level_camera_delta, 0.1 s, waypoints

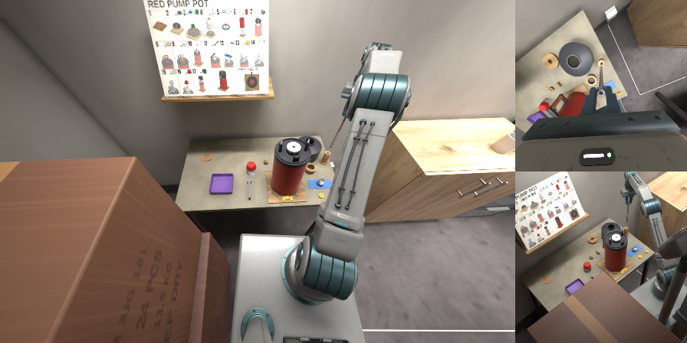R 397 466 652, -1 100 -1, 93 0 -38, 17. Base. Head 2 54. Camera 1512, 0 81 58, 100 0 0

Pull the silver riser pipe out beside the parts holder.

R505529503501501500493 B501500500 E495498
